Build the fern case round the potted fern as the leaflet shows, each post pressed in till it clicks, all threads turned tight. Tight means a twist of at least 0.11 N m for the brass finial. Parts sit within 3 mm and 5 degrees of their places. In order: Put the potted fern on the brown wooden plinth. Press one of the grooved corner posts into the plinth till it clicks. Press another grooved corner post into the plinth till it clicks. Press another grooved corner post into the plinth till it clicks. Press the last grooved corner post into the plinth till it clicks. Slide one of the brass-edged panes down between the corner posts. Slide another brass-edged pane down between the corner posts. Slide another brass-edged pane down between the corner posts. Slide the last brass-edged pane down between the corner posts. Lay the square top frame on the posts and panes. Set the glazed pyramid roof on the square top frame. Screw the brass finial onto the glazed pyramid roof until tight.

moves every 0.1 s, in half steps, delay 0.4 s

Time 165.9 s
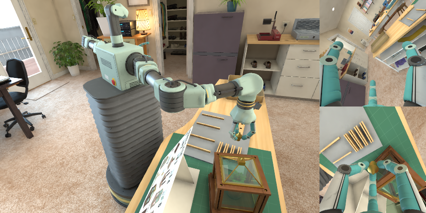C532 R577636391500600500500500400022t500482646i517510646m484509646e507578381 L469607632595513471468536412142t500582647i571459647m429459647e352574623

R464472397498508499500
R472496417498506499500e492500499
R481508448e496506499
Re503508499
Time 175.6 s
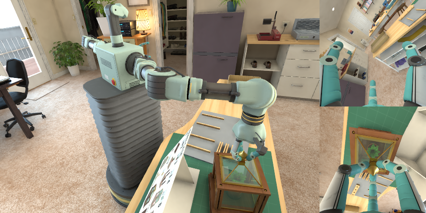C532 R566627356500600500422500563022t500482646i517509646m483510647e500566380 L469607632595513471468536412142t500582647i571459647m429459647e352574623

R498498499500646500500e499526497
R497496501500646500500
R499496502500646500500
R500498500500648500500
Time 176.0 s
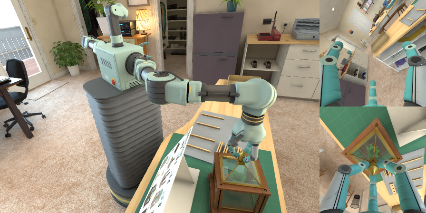C532 R566627356500600500494500600022t500482646i517509646m483510647e499569379 L469607632595513471468536412142t500582647i571459647m429459647e352574623

R498498499500648500500e507526498
R498498499500648500500
R498498499500646500500
R498496499500640500500
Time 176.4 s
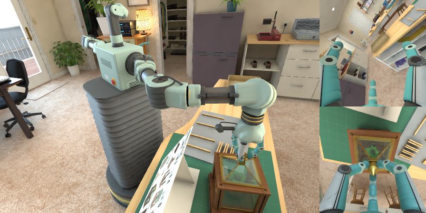C532 R566627356500600500569500572022t500482646i517509646m483510647e499573379 L469607632595513471468536412142t500582647i571459647m429459647e352574623

R498496499500600500500i487497495m511491494
R498496499500558500500
hold
Rt500507497i489498496m510493495
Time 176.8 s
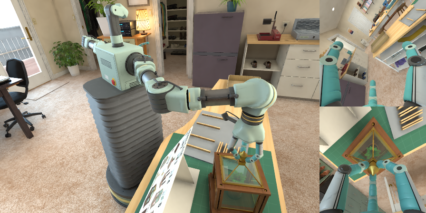C532 R566627357500600500600500498022t500482646i517509646m483510647e500577379 L469607632595513471468536412142t500582647i571459647m429459647e352574623

Rt500506498i491498497m509494496
hold
R498498499500496500500t500503499i496499498m505497498
R498498499500494500500t500500499i500500499m501500500
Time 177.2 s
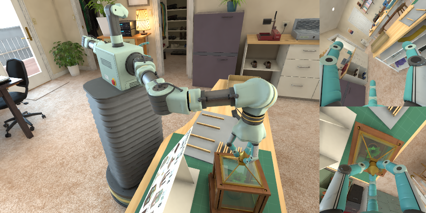C532 R566627356500600500593500464022t500482646i516510646m483509647e500578379 L469607632595513471468536412142t500582647i571459647m429459647e352574623

R498498499500470500500t500499500i501501500m499501500e500502500
R498498499500430500500t500498500i502501500m498501500
R498498499501394498500t500497500i503502500m497502500
R496498499500372500500t500495500i504502500m496502500
R496498500500366500500m498502499e494480500
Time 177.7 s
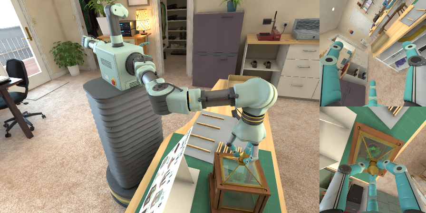C532 R566627357500600500594500465023t500481647i517510647m482510647e500578379 L469607632595513471468536412142t500582647i571459647m429459647e352574623

R497498501500362500500
R498498499500362500500
R498498499500362500500
R498496499500362500500e499480502
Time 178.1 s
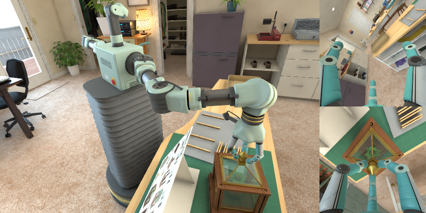C532 R566627356500600500599500513030t500477647i520512647m479511648e500576379 L469607632595513471468536412142t500582647i571459647m429459647e353573624

R498496499500362500500
R498496499500362500500
R498498499500362500500
R498498499500362500500e501484503
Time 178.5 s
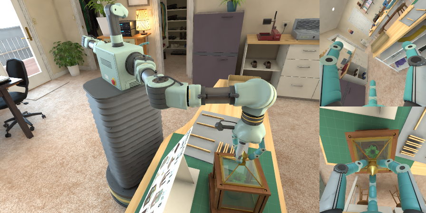C532 R566627356500600500562500579034t500475647i522513647m478513647e500572379 L469607632595513471468536412142t500582647i571459647m429459647e353574623

R498498499500362500500
R498498499500364500500
R498496499500364500500e501486503
R497496501500362500500
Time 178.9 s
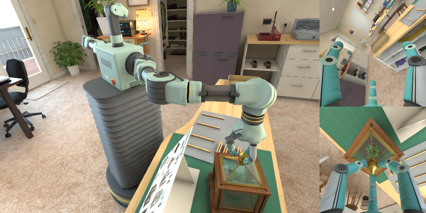C532 R566627356500600500489500599034t500475647i522513647m478513647e500569379 L469607632595513471468536412142t500582647i571459647m429459647e352574623

R497498501501362498500
R496498500501362498500
R496498499500362500500e499490502
R496496499500362500500
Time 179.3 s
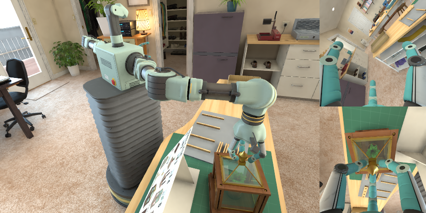C532 R566627356500600500423500563034t500475647i522513647m478513647e500566380 L469607632595513471468536412142t500582647i571459647m429459647e352574623

R498498499500362500500
R498498499500362500500
R498498499500362500500e501492503
R498498499500386500500
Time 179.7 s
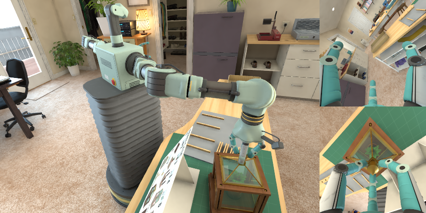C532 R566627357500600500400500491034t500475647i522513647m478513647e500564380 L469607632595513471468536412142t500582647i571459647m429459647e352574623

R498498499500426500500
hold
hold
hold
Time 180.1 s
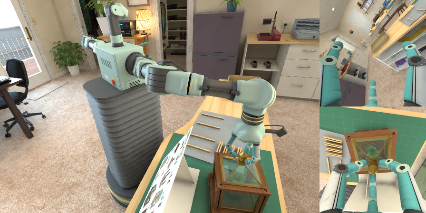C532 R566627357500600500436500423034t500475647i522513647m478513647e500562381 L469607632595513471468536412142t500582647i571459647m429459647e352574623

hold
R498496499500504500500t500505500i496497500m504498500
R498496499500506500500t500506500i495497500
R498496499500510500500t500506500m504497500
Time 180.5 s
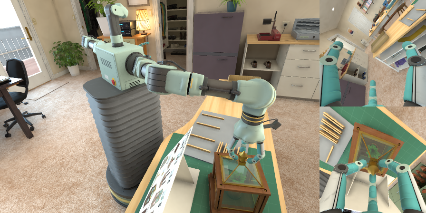C532 R566627357500600500463500407034t500475647i522513647m478513647e500561381 L469607632595513471468536412142t500582647i571459647m429459647e352574623

R498498499501520498500t500506500i495497500m504497500
R497498501501554498500t500501500i499500500m504497500
R496498500500592500500t500502499i497498499m502499499
R496498499500620500500t500506497i492496496m506496497e501512496
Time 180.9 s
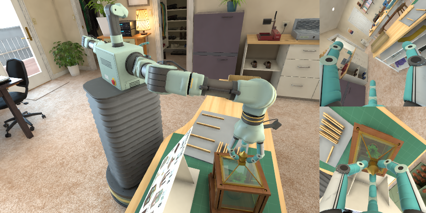C532 R566627356500600500462500408026t500479647i519511647m481511647e501561381 L469607632595513471468536412142t500582647i571459647m429459647e352574623

R498498499500634500500t500509496i488494494m509494495
R498498499500638500500
R498496499500640500500e499514497
R496496499500640500500t500509496i488494494m509494495
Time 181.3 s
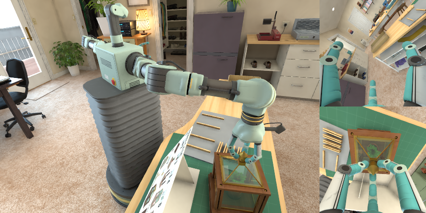C532 R566627357500600500434500425024t500481647i519510648m483510647e500561381 L469607633595513471468536412142t500582647i571459647m429459647e352574623

R498496499500640500500t500508497i489495495m508494496
R498496499500640500500t500509496i488494494m509494495e499516497
R497496501500640500500i487494494m510494495
R497496501500640500500
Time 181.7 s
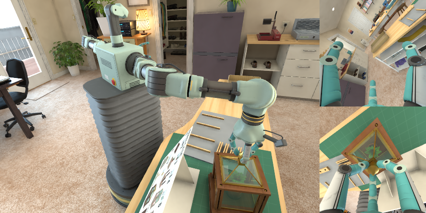C532 R566627357500600500400500493022t500482647i517509647m484510646e500563380 L469607632595513471468536412142t500582647i571459647m429459647e352574623

R496496500500640500500e497516497
R498496499500640500500
R497496501500640500500e497524497
R497496501500640500500
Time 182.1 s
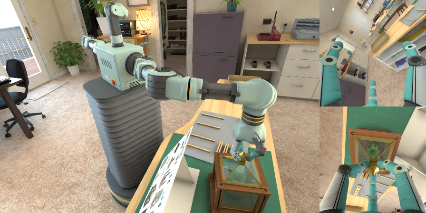C532 R566627356500600500424500566022t500482647i517510647m484510646e500566380 L469607632595513471468536412142t500582647i571459647m429459647e352574623

R497496501500640500500
R498496499500640500500
R498496499500640500500e498524499
R498496499500640500500t500507497i489495495m508494496
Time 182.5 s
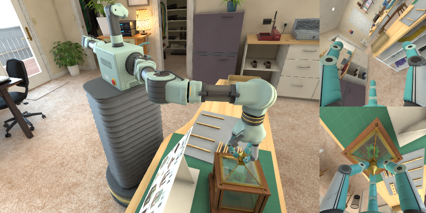C532 R566627356500600500493500600022t500482647i517510647m484510646e500569379 L469607632595513471468536412142t500582647i571459647m429459647e352574623

R497496501500640500500i490496495m507495496
R497496501500640500500t500506498i490496496m506495497
R497498501500640500500t500507497m507495496e503526499
R498498499500640500500t500508497i489495495m508494496
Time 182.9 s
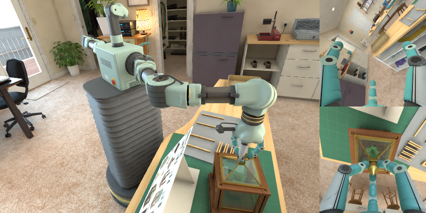C532 R566627356500600500566500575022t500482647i517510647m484510646e500572379 L469607632595513471468536412142t500582647i571459647m429459647e352574623

R498496499500632500500t500506497i491496496m507495497
R498496499500596500500t500507497i490495495m508495496
Ri491496496m507496497
Rt500506497
